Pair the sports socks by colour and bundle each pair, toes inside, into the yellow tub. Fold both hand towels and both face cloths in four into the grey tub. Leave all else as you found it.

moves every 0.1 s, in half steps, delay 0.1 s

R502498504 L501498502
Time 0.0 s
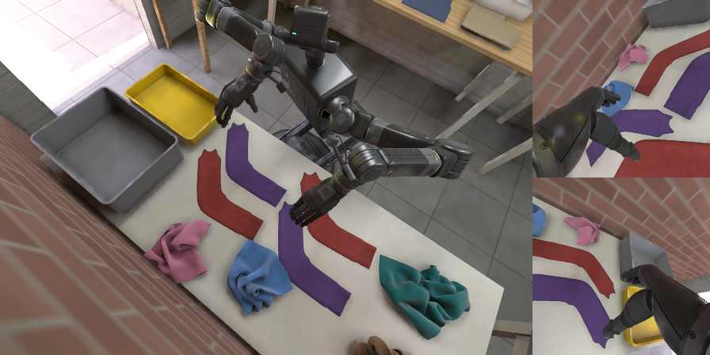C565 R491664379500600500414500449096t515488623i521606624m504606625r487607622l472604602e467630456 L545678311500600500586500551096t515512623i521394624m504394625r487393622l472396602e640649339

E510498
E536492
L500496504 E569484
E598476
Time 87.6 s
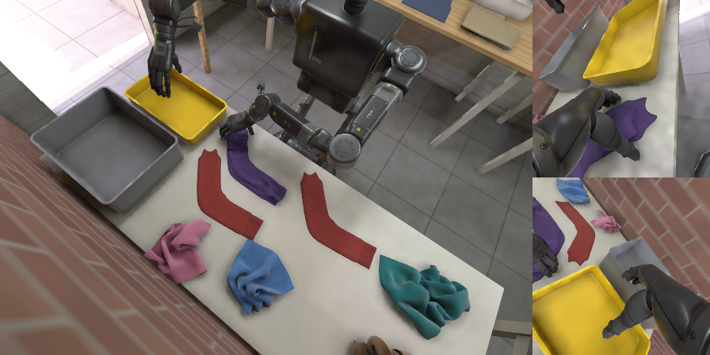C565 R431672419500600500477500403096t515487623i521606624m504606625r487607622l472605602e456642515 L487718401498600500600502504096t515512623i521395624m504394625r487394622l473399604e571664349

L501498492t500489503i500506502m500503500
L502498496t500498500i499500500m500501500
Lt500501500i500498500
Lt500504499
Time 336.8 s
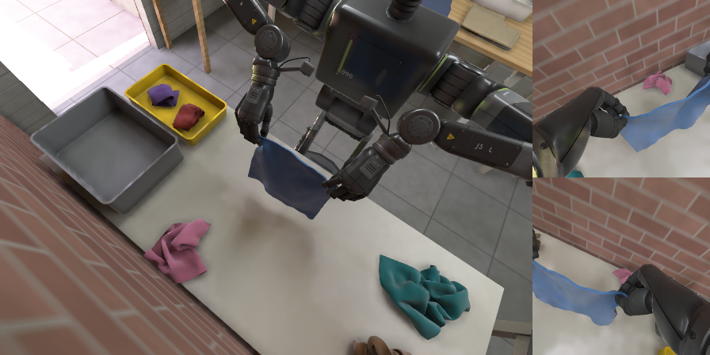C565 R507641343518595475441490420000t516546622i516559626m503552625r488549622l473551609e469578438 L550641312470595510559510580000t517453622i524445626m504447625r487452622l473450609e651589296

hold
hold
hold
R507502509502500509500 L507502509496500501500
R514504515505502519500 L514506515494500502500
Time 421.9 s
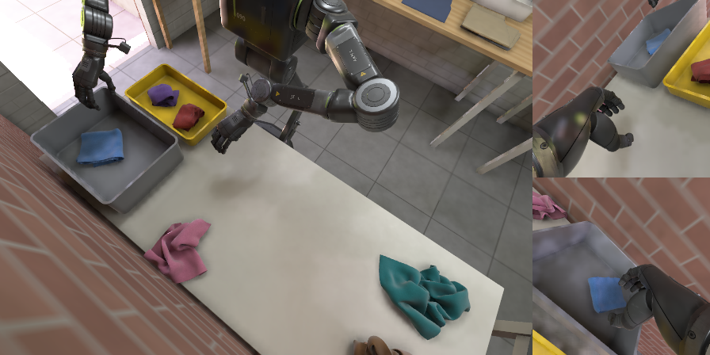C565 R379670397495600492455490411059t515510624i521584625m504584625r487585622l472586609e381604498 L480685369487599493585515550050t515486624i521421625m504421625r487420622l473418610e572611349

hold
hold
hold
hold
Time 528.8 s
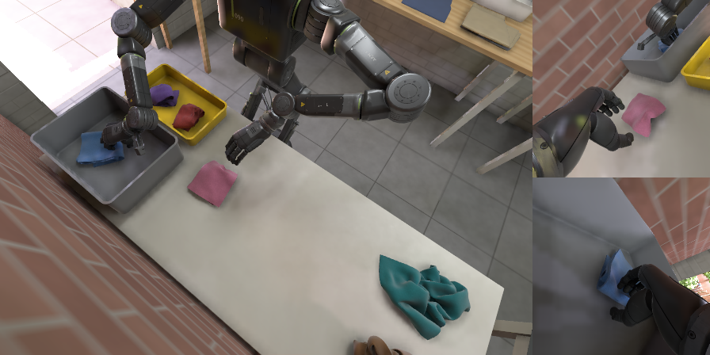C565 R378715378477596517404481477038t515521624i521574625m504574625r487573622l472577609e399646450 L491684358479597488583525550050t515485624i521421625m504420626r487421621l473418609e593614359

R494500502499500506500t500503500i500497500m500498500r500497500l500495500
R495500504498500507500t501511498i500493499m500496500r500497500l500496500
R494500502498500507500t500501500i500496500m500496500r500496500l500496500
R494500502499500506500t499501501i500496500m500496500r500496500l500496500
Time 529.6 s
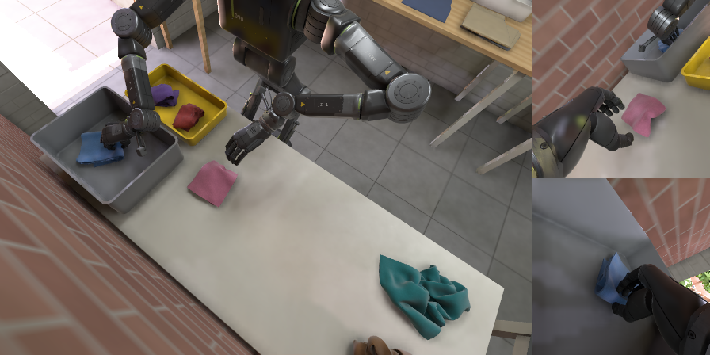C565 R375715378470594516406474477019t515531625i521564626m504565626r487562622l472564609e400646449 L491684358479597488583525550050t515485624i521421625m504420626r487421621l473418609e593614359

Rt500505500i500493500m500494500r500495500l500494500
R497496502t500505500i500494500m500494500r500495500l500494500
R497496502t500505500i500492499m500494499r500495500l500494500
Rt500506500i500492499m500493499r500495500l500494500
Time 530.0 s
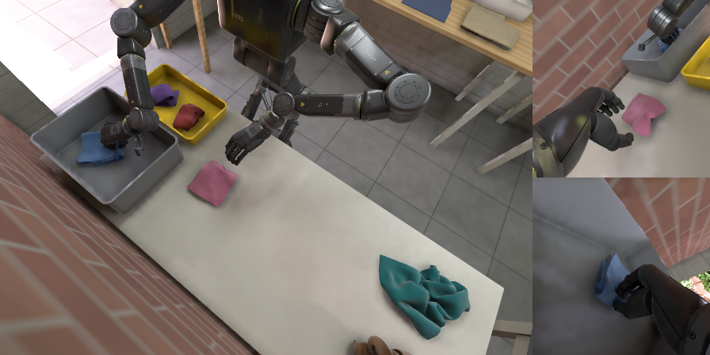C565 R375714378470594516406474477008t515536625i521559626m504559626r487556622l472557610e400646449 L491684358479597488583525550050t515485624i521421625m504420626r487421621l473418609e593614359

Rt500507499i500492499m500494499r500495500l501494500
Rt500509499i500492499m500494500r500494500
Rt500505499i500497499m501494500
Rt500506498i500496498
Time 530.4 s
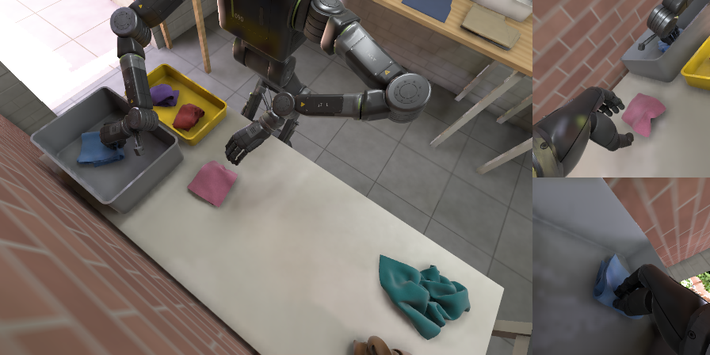C565 R374714378470594516406474477002t515537626i521555627m503553626r487550622l473550610e400646449 L491684358479597488583525550050t515485624i521421625m504420626r487421621l473418609e593614359

Rt501522492i499487495m501494496
Rt503535485i498481492m501492494
Rt505543479i497478490m501490494
hold
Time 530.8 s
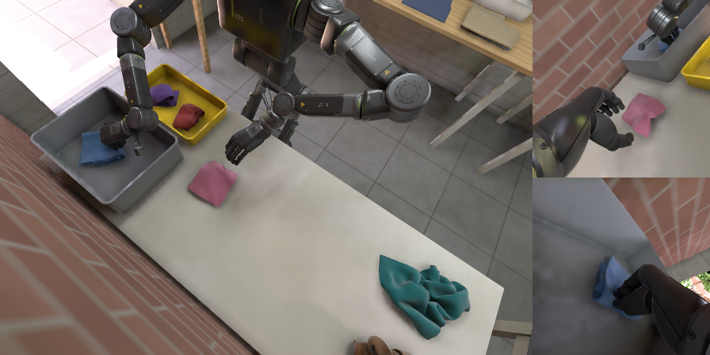C565 R374714378470594516406474477000t515537626i521551626m505551626r487547622l473549610e400646449 L491684358479597488583525550050t515485624i521421625m504420626r487421621l473418609e593614359

Rm500489494
hold
R498498501t504539480i497479490m499490494
R498490501t502527488i498489495m498495496r500503500l499503500
R498484501t500510496i499500499m498500498r500506500l498507501
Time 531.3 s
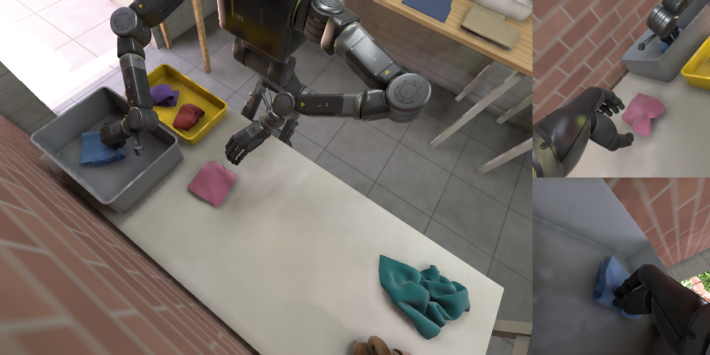C565 R374714378470594516406474477000t516538626i522552626m506552626r487547622l473549610e400646449 L491684358479597488583525550050t515485624i521421625m504420626r487421621l473418609e593614359

R498480504t499496498i499506499m499507499r500513501l499511500
R500480503t500500499i500500499m500503500r500506500l500505500
R500482503t500494499i500505498m500508500r500508500l500505499
R500486503t500496500i500503499m500504500r500503499l501504499
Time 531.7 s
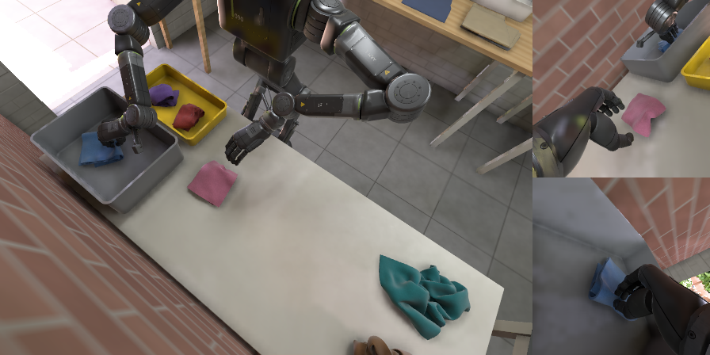C565 R374710378470594516406474477005t515537624i521557626m504557625r487557622l472558610e398644450 L491684358479597488583525550050t515485624i521421625m504420626r487421621l473418609e593614359

R500490503t500492500i500508500m500507500r500507500l500507500
Rt500496501i500504501m500503501r500504500l500505500
R501496502t500494500i500506500m500506500r500507500l500507500
R501498502500500497500m500504500r500504500
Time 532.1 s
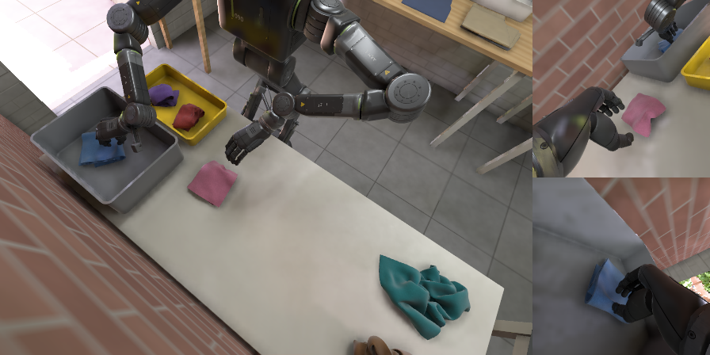C565 R374709378470594516406474477019t515530625i521563625m504563625r487564622l472565609e398644450 L491684358479597488583525550050t515485624i521421625m504420626r487421621l473418609e593614359

R501498502499502496500t500494500i500506500m500506500r500506500l500507500
R501498502501502494500t500497500i500503500m500503500r500502500l500503500
R501500502501502494500t500494500i500506500m500506500r500506500l500506500
R501500502501500494500t500497500i500503500m500503500r500503500l500503500
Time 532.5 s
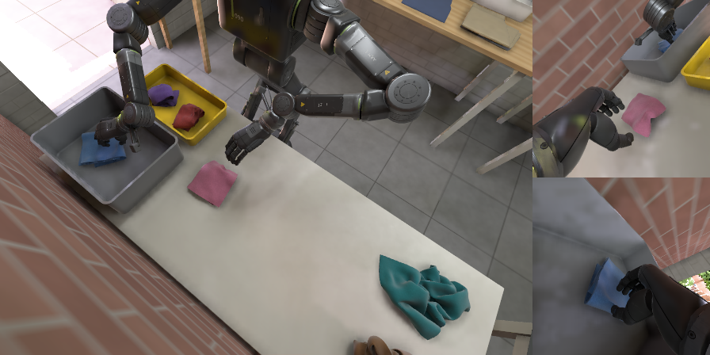C565 R375709378473595516405477478030t515525624i521569625m504569625r487570622l472572609e398643450 L491684358479597488583525550050t515485624i521421625m504420626r487421621l473418609e593614359

R502502503501500494500t500493500i500507500m500506500r500507500l500506500
R502500503501502494500t500497500i500503500m500503500r500503500l500503500
R502502503501502494500t500493500i500506500m500506500r500506500l500506500
Rt501497500i500503500m500503500r500503500l500503500
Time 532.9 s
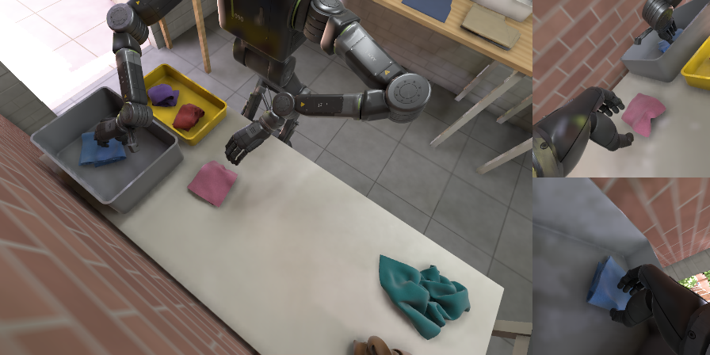C565 R375710378477596517404481479041t514519624i521575625m504575625r487576622l472578609e398643450 L491684358479597488583525550050t515485624i521421625m504420626r487421621l473418609e593614359

R501502502500500497500t501493500i500506500m500507500r500506500l500506500
R501504502i500505500m500505500
R500506503t500496500
R500510503
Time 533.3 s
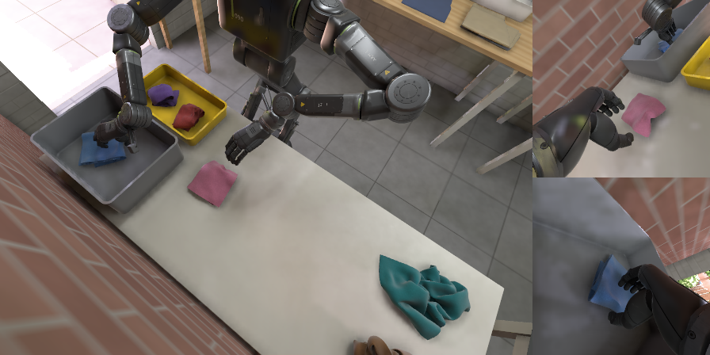C565 R376711378479596518404483479055t515512624i521582625m504582625r487582622l472584609e398644450 L491684358479597488583525550050t515485624i521421625m504420626r487421621l473418609e593614359

R500512503
R501516502
R500518503
R500518503t500502500i500499500r500497500l500496500
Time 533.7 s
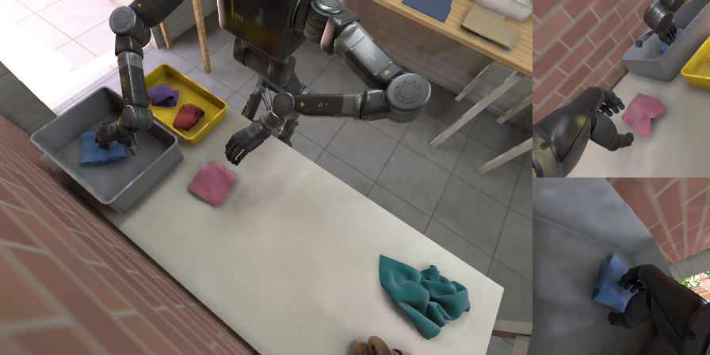C565 R376714378479596518404483479056t515511624i521582625m504582625r487582622l472584609e399645449 L491684358479597488583525550050t515485624i521421625m504420626r487421621l473418609e593614359

R497510502t500509499i500496500m500498499r500495500l500494500
R494502502500500503500t500505500m500496500r500496500l500497500
R492502503499500506500t500504500i500495500m500495500r500497500l500498500
R494502502499500506500t500503500i500495500m500496500r500496500l500496500
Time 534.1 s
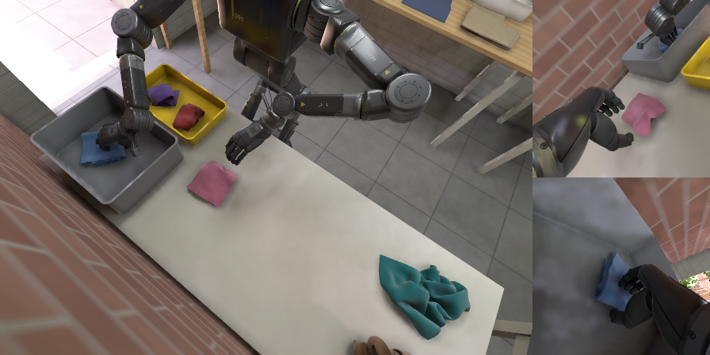C565 R375716378477596518404481479048t515517624i521580625m504580625r487578622l472580609e400646449 L491684358479597488583525550050t515485624i521421625m504420626r487421621l473418609e593614359

R494502502499500506500i500495500m500495500l500496500
R494502502499500506500i500496500m500495500r500495500l500495500
R494502502498500507500t501503500i500496500m500496500
R491502502498500507500t501503500i500496500m500495500r500495500l500495500
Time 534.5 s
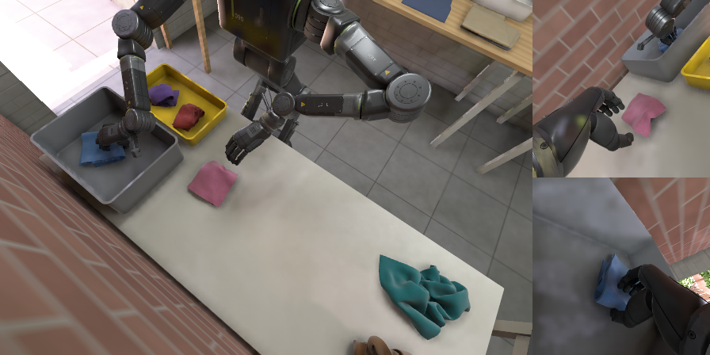C565 R374715377474595517405477479040t514519624i521575625m504574625r487573622l472575609e401647448 L491684358479597488583525550050t515485624i521421625m504420626r487421621l473418609e593614359

R492504503497500510500i500496500m500495500r500496500
R494504502497500510500t501503500i500496500m500496500
Ri500496500m500497500
Rt501503501
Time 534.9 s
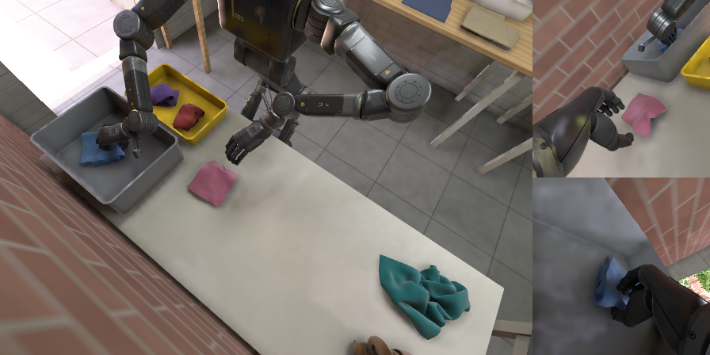C565 R373715377468594515406471479032t514522624i521570625m504569625r487569622l472571609e401647448 L491684358479597488583525550050t515485624i521421625m504420626r487421621l473418609e593614358

Rt501503501i500498500
Rt501504500i500498500m500499500r500496500l500496500
Rt503516496i500490498m500494499r500494500l500494500
R497502502t504527491i500484496m500491498r500494500l500494500
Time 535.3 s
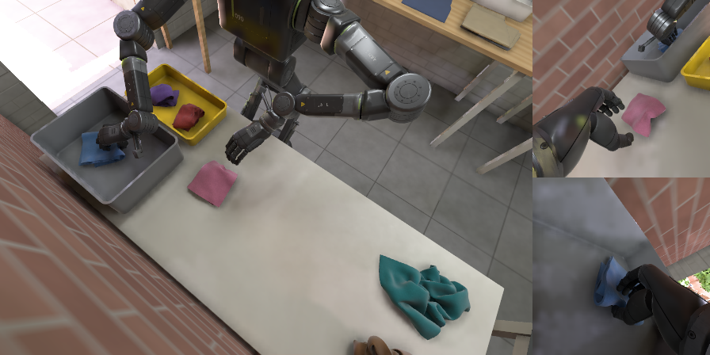C565 R372715377468594515406471479027t514526624i521569625m504567625r487566622l472568609e401648448 L491684358479597488583525550050t515485624i521421625m504420626r487421621l473418609e593614358

R494498499t504530488i499481494m500490497r500496500l500496500e501492494
R493494498t503525489i499482494m500491497r500497500l500496500
R493494498t501520491i499483494m500491497r500497500
Rt501515494i500486496m501492498r500497500l500497500
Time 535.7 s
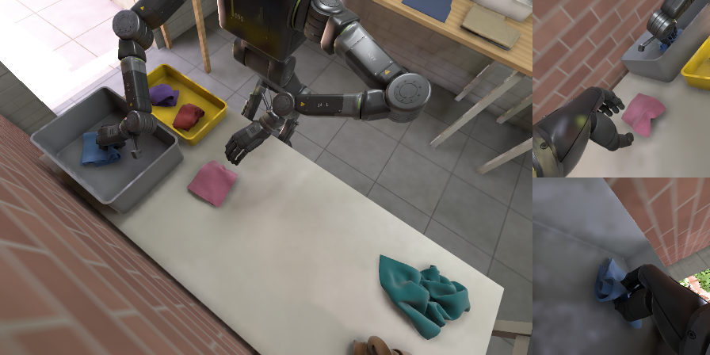C565 R371715376468593515407471479007t517540620i520562624m504562624r487561622l472562609e401646447 L491684358479597488583525550050t515485624i521421625m504420626r487421621l473418609e593614359

R496498501t500508498i500490498m501494499r500497500l500497500
Rt500505499i500491498m501495499r500497500l500497500
R497498502r500497500l500497500
Rt500509497i500490497m500494498r500497500
Rt500510497
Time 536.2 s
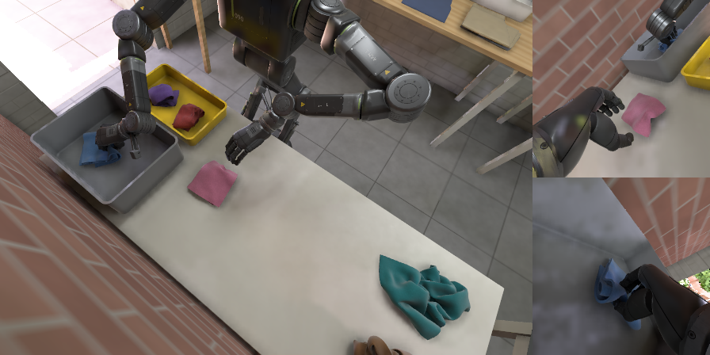C565 R371715376468593515406471479008t517538622i521561625m504560625r487556622l472558609e401646447 L491684358479597488583525550050t515485624i521421625m504420626r487421621l473418609e593614359

R500500503500500503500t499509497
Rl500499500
R500500503500500500500t500510497
hold
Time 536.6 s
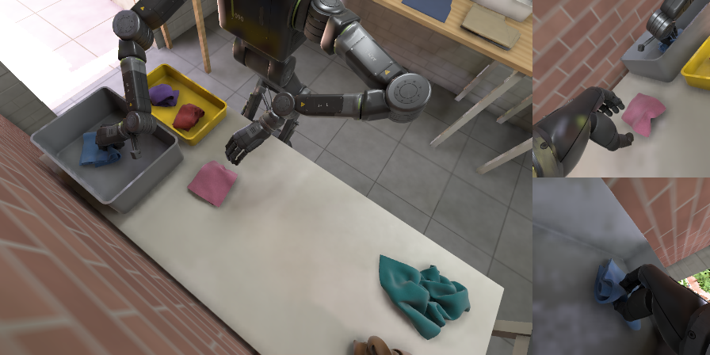C565 R371715376467593515407470479008t517538622i521561625m504560625r487555622l472557609e402646447 L491684358479597488583525550050t515485624i521421625m504420626r487421621l473418609e593614359

Rt500511497i499490497m500494498
Rt500512496i499489497
Rt500516494i499487496m500492497r500499500
Rt501520491i500484494m501491496r500498500l500499500
Rt502523490i500483494m501490496
R498498504t502527487i499480492m501488495l500499500
R496486501498500497500t502527487l500499500
R493470498496498495500t502528487i499480492r501498499l500499500
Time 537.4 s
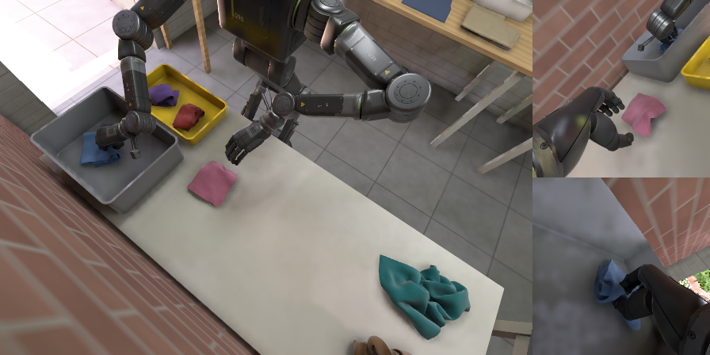C565 R371715376467593515407471479006t517539622i520560626m504559626r487554622l472555609e401646447 L491684358479597488583525550050t515485624i521421625m504420626r487421621l473418609e593614359

R490460497495496494500t502523490i500482494m500489496l500499500
R490458497494496492500t500515494i500486495m500491496l500498500
R492460499494496492500t499511496i499488496m500492497r500498500
R494462499494496492500i499488496m501492497
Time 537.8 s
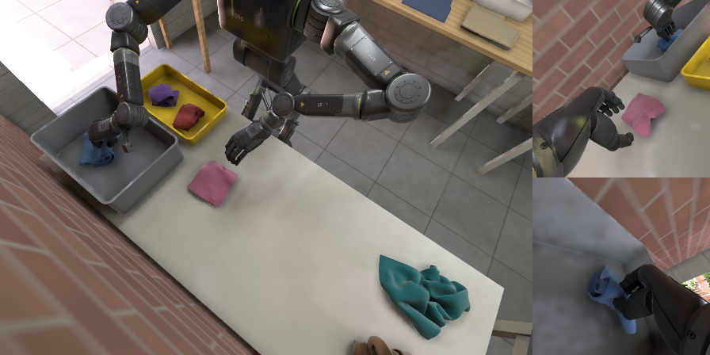C565 R369707375472595511406475478006t517538623i521560626m503559626r488552622l472554609e398643450 L491684358479597488583525550050t515485624i521421625m504420626r487421621l473418609e593614359

R493462501494494492500
R494464502495494491500
R494468505497494490500e480478520
R495468507497492490500e480476520
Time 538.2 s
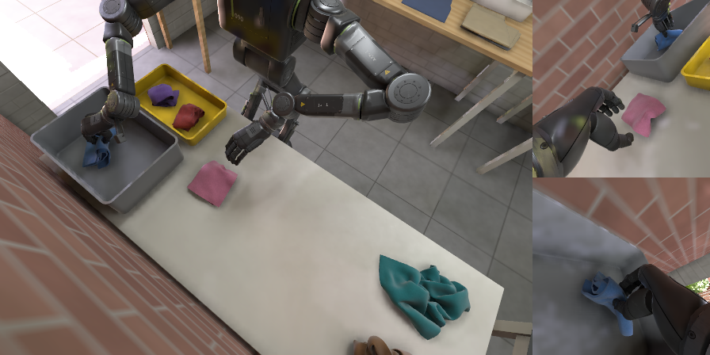C565 R368700375478597507405480475007t517537623i521560626m504558626r488551622l472553609e393639454 L491684358479597488583525550050t515485624i521421625m504420626r487421621l473418609e593614359

R495470509497490490500t499514495
R496472511497488490500
R496472511497484490500
R497470512497482490500
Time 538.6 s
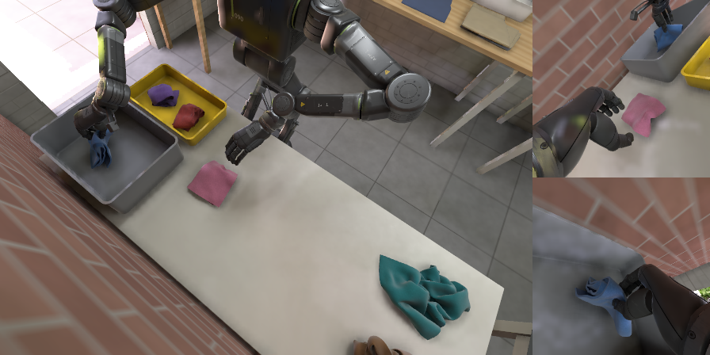C565 R367695376484599504406486468007t518537623i521560626m504558626r488551622l472553609e389635459 L491684358479597488583525550050t515485624i521421625m504420626r487421621l473418609e593614359

R497472515500480490500
R497474515500478490500
R498474517499476488500
R499474518500474487500
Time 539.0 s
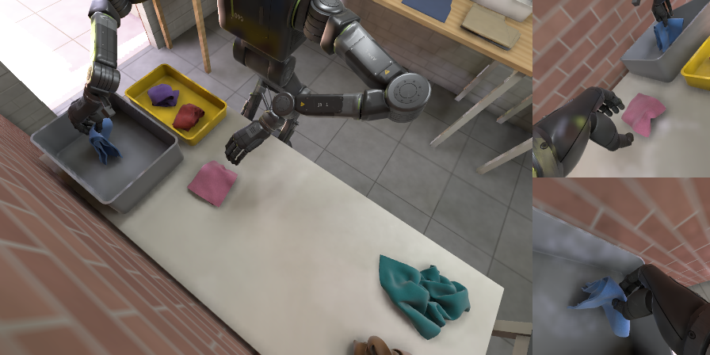C565 R367689378491600501411493455006t519537624i521559626m504557626r488551622l472553609e385632467 L491684358479597488583525550050t515485624i521421625m504420626r487421621l473418609e593614359

R499476521503472488500
R499476521504472489500t498514495
R500478523504470489500
R500480523504468489500e489478534
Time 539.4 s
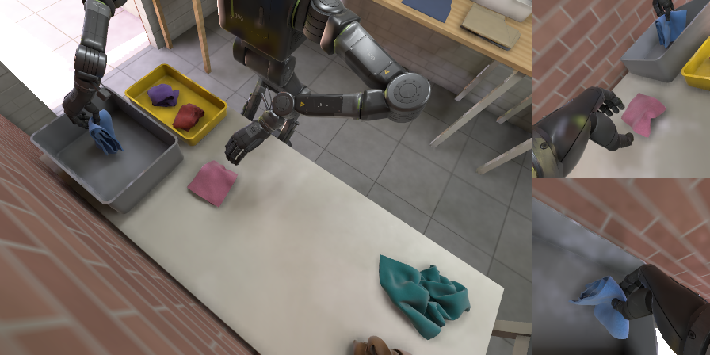C565 R367685382499600503422501438006t520537624i520559626m504556626r488551622l472553609e382629475 L491684358479597488583525550050t515485624i521421625m504420626r487421621l473418609e593614359

R500480526504466489500
R503482526506466488500t497516494i500488496
R502486519504476492500t497514495i500489496
R502492509502488496500
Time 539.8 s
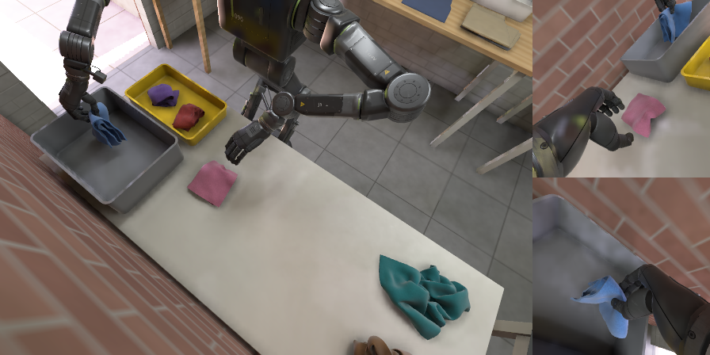C565 R367681387506600507439509421006t520537624i521559626m504556626r488551622l472553609e380625482 L491684358479597488583525550050t515485624i521421625m504420626r487421621l473418609e594614359

hold
hold
hold
hold
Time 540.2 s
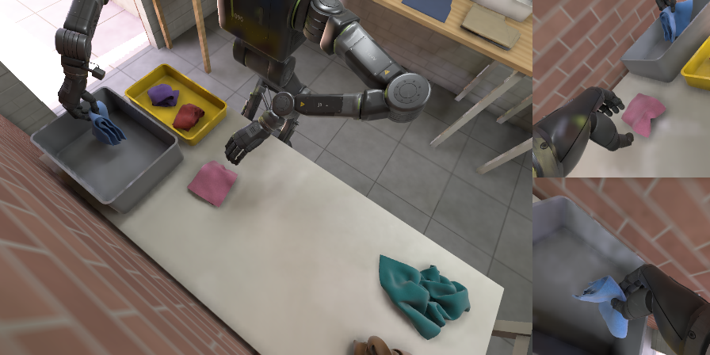C565 R367681388506599508441510420006t521536624i521559626m504556625r488551622l472553609e380625483 L491684358479597488583525550050t515485624i521421625m504420626r487421621l473418609e594614359

hold
R501500504
hold
Rt496516494i500489496
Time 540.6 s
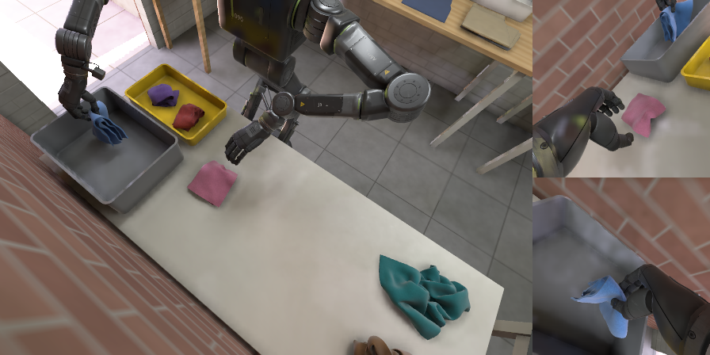C565 R367681388506599508441510420006t521536624i521559626m504556625r488551622l472553609e380625483 L491684358479597488583525550050t515485624i521421625m504420626r487421621l473418609e594614359

Rt496515495
Rt496516494
Rt497520492i499487495m500494497
Rt497523490i499485494m500493496
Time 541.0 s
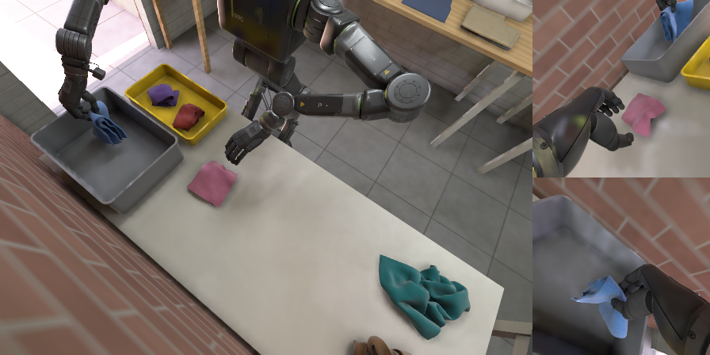C565 R367681388506599508441510420006t521537624i521559626m504556625r488551622l472553609e380625483 L491684358479597488583525550050t515485624i521421625m504420626r487421621l473418609e594614359

Rt498526488i499483493m501492496
Rt497522491i499485494m501493497
Rt496514495i499489496m501495498
Rr500499500l500499500
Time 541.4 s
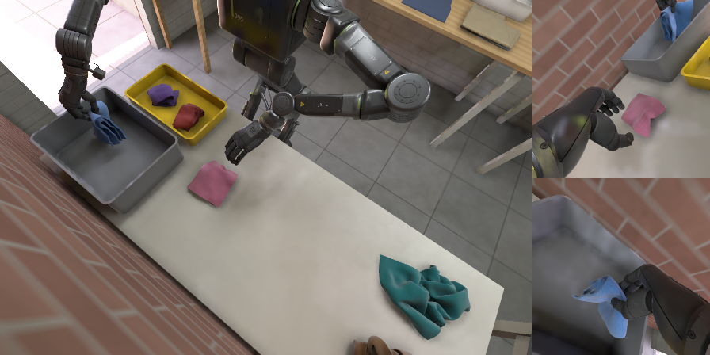C565 R367681388506599508441510420005t521537624i521559626m504556625r488551622l472553609e380625483 L491684358479597488583525550050t515485624i521421625m504420626r487421621l473418609e594614359

hold
hold
hold
hold
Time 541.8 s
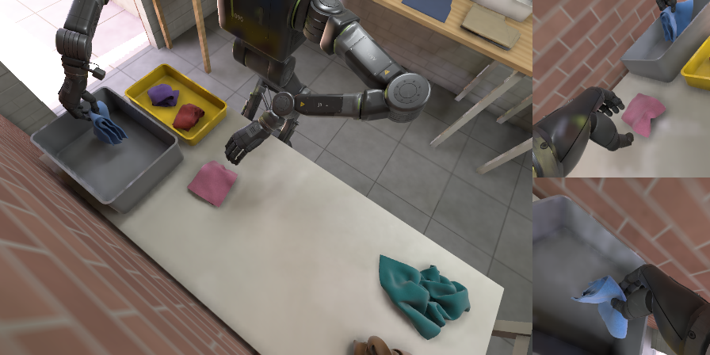C565 R367681388506599508441510420006t521537624i521559626m504556625r488550622l472552609e380625483 L491684358479597488583525550050t515485624i521421625m504420626r487421621l473418609e594614359

hold
hold
R507498515503488500500
R513502526504478499500
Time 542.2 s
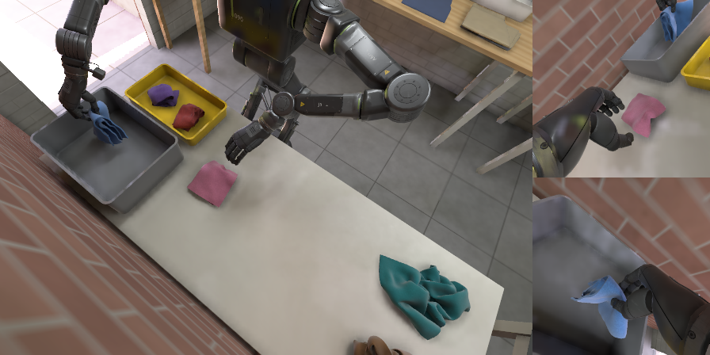C565 R367681388506599508441510420006t521537624i521559626m504556625r488550622l472552609e380625483 L491684358479597488583525550050t515485624i521421625m504420626r487421621l473418609e594614359

R515506532505474496500t496517494i499488496
R514506527505476496500t497520492i499486495m500493497
R512508521505478496500t496518493i499487495m500494497
R508510517505482496500t496514495i500488496m500495498
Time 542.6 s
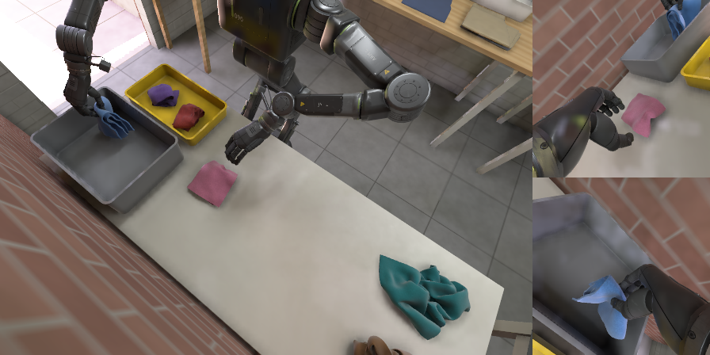C565 R370683394506599513457514411005t521537624i520559626m504555625r488550622l472552609e379625488 L491684358479597488583525550050t515485624i521421625m504420626r487421621l473418609e594614359

R504512512505486496500
R503512508503490498500
R501514502504494499500
R500518497504496499500t495515495
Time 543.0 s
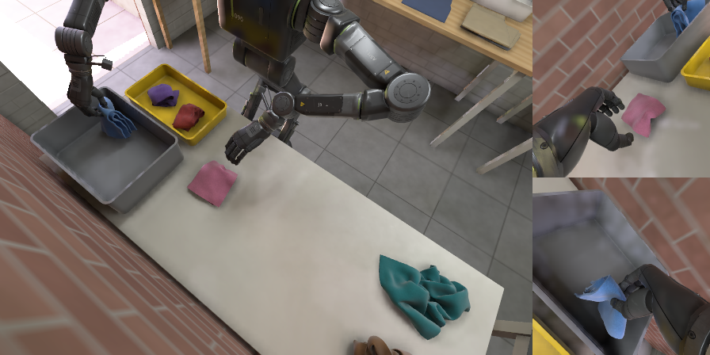C565 R370686396506598517466518408005t522537624i521559626m504555625r488550622l472552609e379626489 L491684358479597488583525550050t515485624i521421625m504420626r487421621l473418609e594614359

R498522494
R495524494503498498500
R491524492
R491522489503498500500
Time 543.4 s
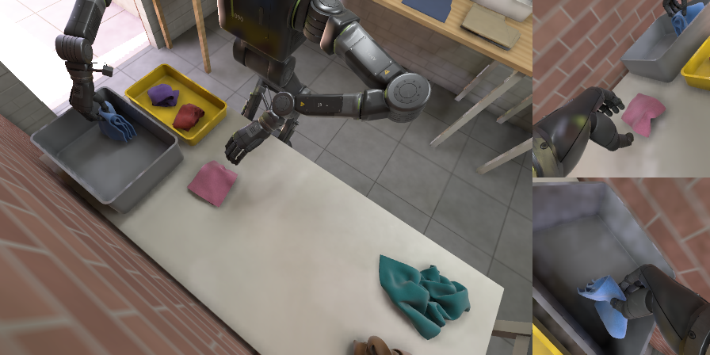C565 R370691395507598520467521408005t522537624i521559626m504555625r488550622l472552609e380628486 L491684358479597488583525550050t515485624i521421625m504420626r487421621l473418609e594614359

R490518487503500500500l500499500
R490514485504500499500
R486512483
R484510480503502500500
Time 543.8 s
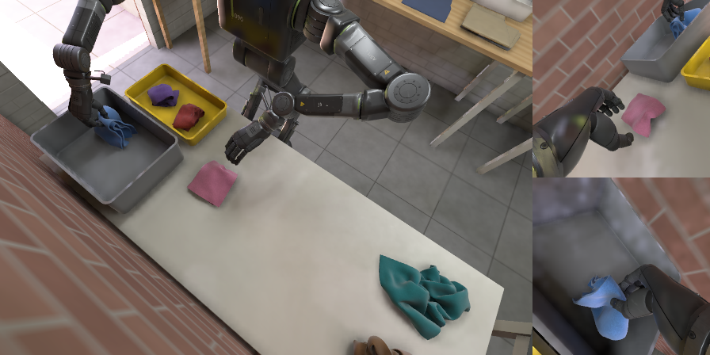C565 R367695392508597522468524408005t522537624i521559626m504555625r488550622l472551609e381629481 L491684358479597488583525550050t515485624i521421625m504420626r487421621l473418609e594614359

R480510478503504500500
R481508476502504499500e508498461
R480508475502502499500
R480508475502502499500
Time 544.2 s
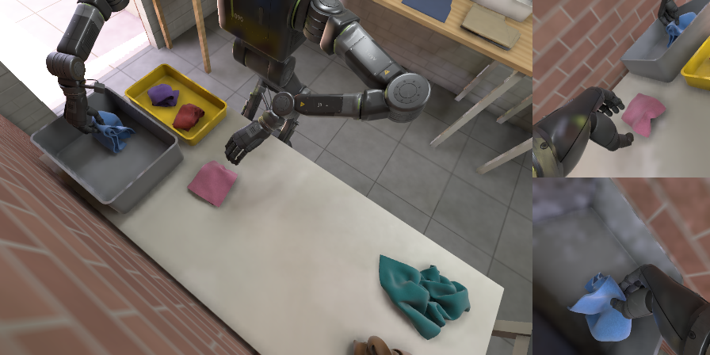C565 R363697386509597524466526410005t522536624i521558626m504555625r488550622l472551609e382630474 L491684358479597488583525550050t515485624i521421625m504420626r487421621l473418609e594614359

R483512478502504499500
R483512478
R484512480500502503500
R486512483500502503500t496516494
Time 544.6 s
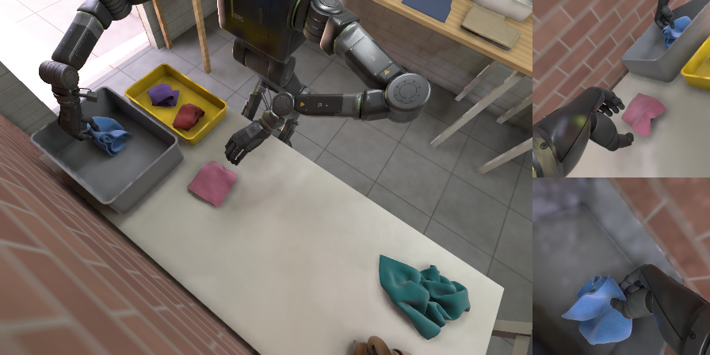C565 R360700381511596525464527411005t521536624i521558626m504555625r488550622l472551609e386632465 L491684358479597488583525550050t515485624i521421625m504420626r487421621l473418609e593614359

R485512484498504501500
R486514483
R486514483498502501500
R488514484497502502500
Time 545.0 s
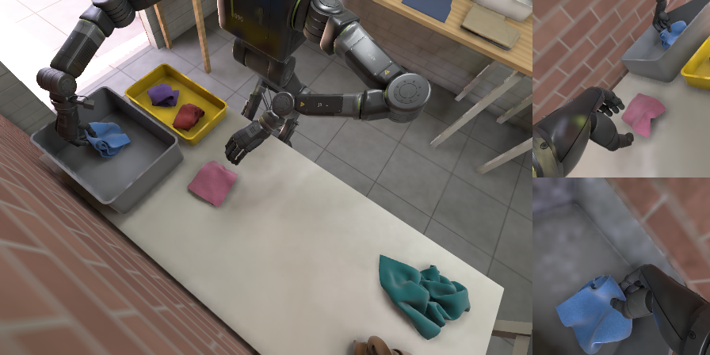C565 R357703377510596524462526411005t521536624i521558626m504555625r488550622l472551609e389634459 L491684358479597488583525550050t515485624i521421625m504420626r487421621l473418609e594614359

R486516485497504502500
R487518487496504501500
R489516486494502502500
R489514489495502504500
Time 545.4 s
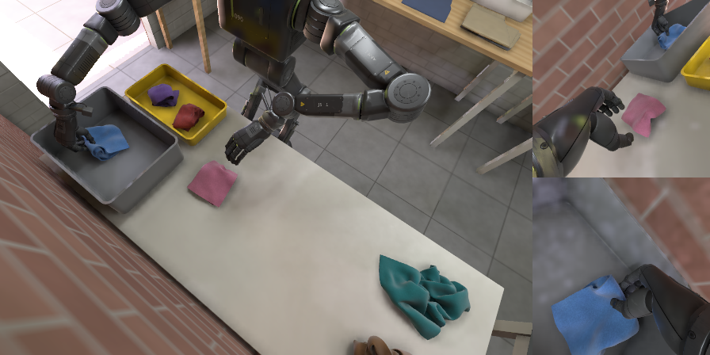C565 R354707374510597522460524412005t521536624i521558626m504555625r488550622l472551609e393636452 L491684358479597488583525550050t515485624i521421625m504420626r487421621l473418609e594614359

R494508492
hold
hold
hold
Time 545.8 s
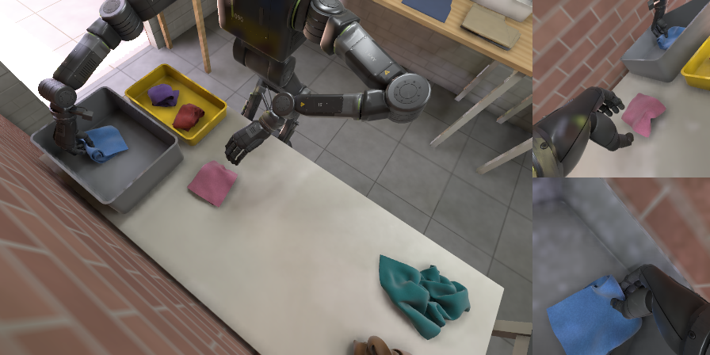C565 R353709372509598520459522412005t521536624i521558626m504555625r488550622l472551609e396637449 L491684358479597488583525550050t515485624i521421625m504420626r487421621l473418609e594614359

R500498503
hold
R496502498494504502500
R493506495491506505500
R493508495491506505500
